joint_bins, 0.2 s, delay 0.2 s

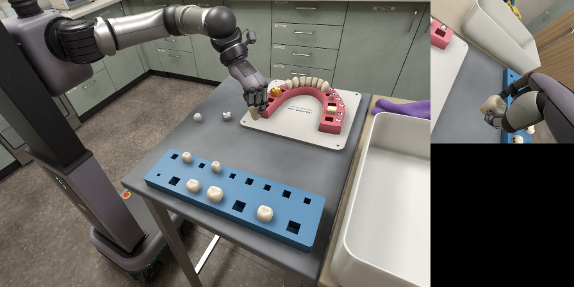R joints 85 22 -98 103 99 -63 -11, 144 -639 124, 0 0 -100, -43 -90 1, 15, tips 13 20 104, 13 57 105, 6 37 53, -8 36 47. Torso joints 774. Base. Camera -313 -862 477, 58 46 -67, 52 -84 -13

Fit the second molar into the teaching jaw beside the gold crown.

128 114 127 122 132 128 126 0 128 128 128 128 128 128 128 128 128 128 128 128 127 128 128 128
